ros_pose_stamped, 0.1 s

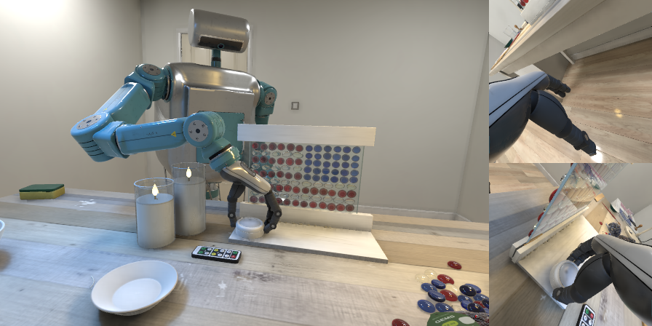R 559 -157 791, -3 -4 -100, 64 76 -5, 55, tips 15 12 124, 21 81 125, 4 83 125. L 340 120 652, 0 0 -100, -100 0 0, 96, tips 15 12 123, 21 -106 124, 4 -106 125. Camera 960 -453 1007, -81 56 -17, 57 82 2
right_pose: {position: {x: 0.5592, y: -0.1567, z: 0.7913}, orientation: {x: -0.342, y: -0.939, z: 0.022, w: 0.008}}
right_gripper: {position: 0.0548}
right_thumb: {thumb_x: 0.0153, thumb_y: 0.0122, thumb_z: 0.1244}
right_index: {index_x: 0.0212, index_y: 0.0811, index_z: 0.1253}
right_middle: {middle_x: 0.0041, middle_y: 0.0830, middle_z: 0.1248}
left_pose: {position: {x: 0.3399, y: 0.1196, z: 0.6516}, orientation: {x: -0.707, y: 0.707, z: 0.000, w: 0.000}}
left_gripper: {position: 0.0960}
left_thumb: {thumb_x: 0.0152, thumb_y: 0.0119, thumb_z: 0.1231}
left_index: {index_x: 0.0212, index_y: -0.1056, index_z: 0.1243}
left_middle: {middle_x: 0.0041, middle_y: -0.1062, middle_z: 0.1253}

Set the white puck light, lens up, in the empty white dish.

right_pose: {position: {x: 0.5597, y: -0.1564, z: 0.7934}, orientation: {x: -0.342, y: -0.939, z: 0.021, w: 0.008}}
right_gripper: {position: 0.0387}
right_thumb: {thumb_x: 0.0162, thumb_y: 0.0277, thumb_z: 0.1223}
right_index: {index_x: 0.0212, index_y: 0.0696, index_z: 0.1243}
right_middle: {middle_x: 0.0041, middle_y: 0.0750, middle_z: 0.1238}
left_pose: {position: {x: 0.3400, y: 0.1196, z: 0.6518}, orientation: {x: -0.707, y: 0.707, z: 0.001, w: 0.000}}
